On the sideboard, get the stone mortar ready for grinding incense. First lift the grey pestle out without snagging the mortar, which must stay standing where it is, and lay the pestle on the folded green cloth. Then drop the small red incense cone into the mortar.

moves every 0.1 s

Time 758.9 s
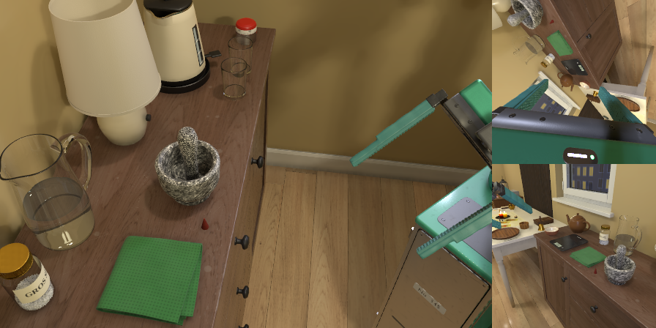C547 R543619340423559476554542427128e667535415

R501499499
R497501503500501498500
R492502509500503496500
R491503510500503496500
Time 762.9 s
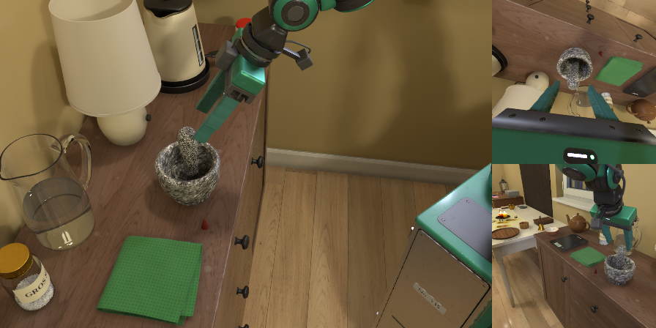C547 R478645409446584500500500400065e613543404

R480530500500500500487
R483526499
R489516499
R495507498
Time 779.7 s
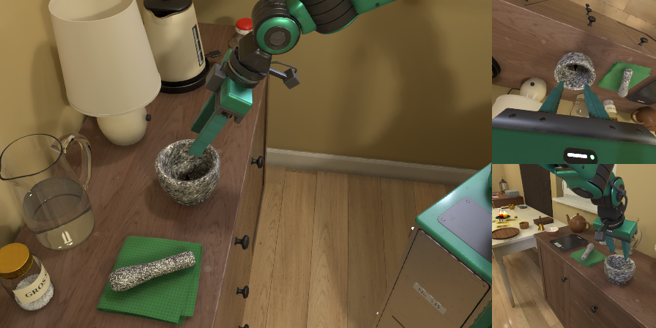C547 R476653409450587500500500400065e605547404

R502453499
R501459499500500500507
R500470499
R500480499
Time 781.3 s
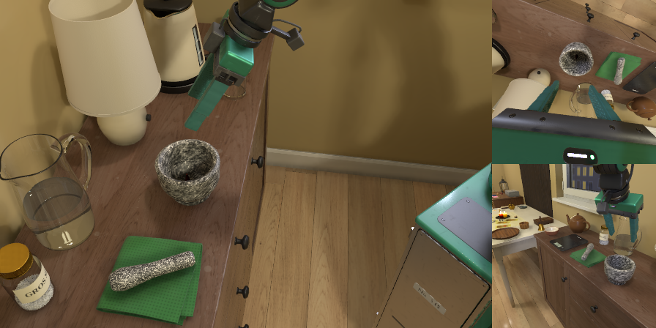C547 R476636410450587500500500400076e611544405

hold
hold
hold
hold
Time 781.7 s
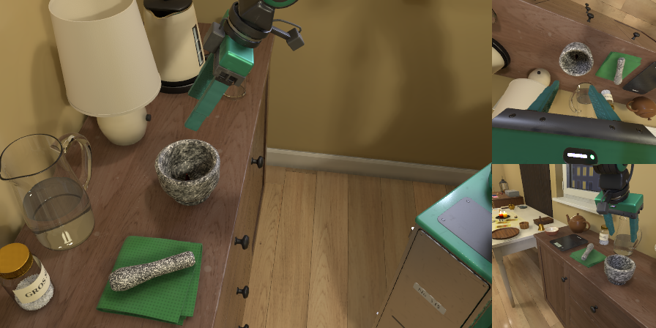C547 R476636410450587500500500400076e611544405

hold
hold
hold
hold
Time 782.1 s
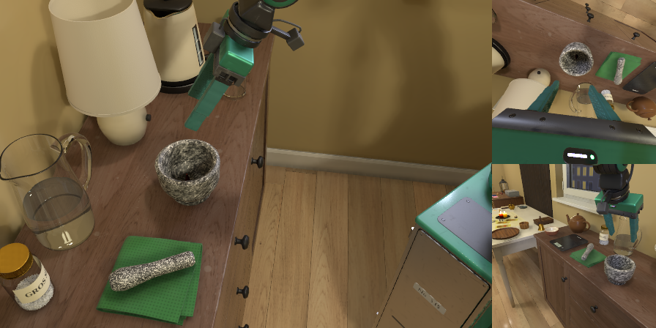C547 R476636410450587500500500400076e611544405

done
